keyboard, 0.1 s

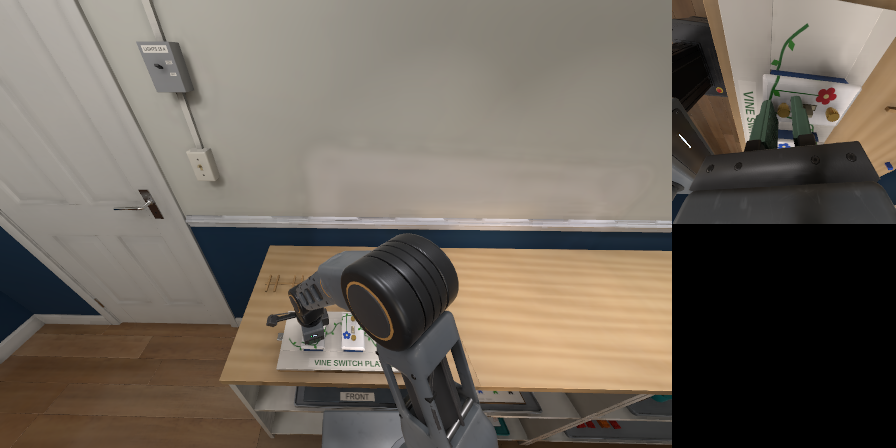R -69 652 328, 0 100 0, -29 0 96, 20. Base. Camera 731, 0 60 80, 100 0 0

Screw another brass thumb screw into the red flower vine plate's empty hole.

> f1
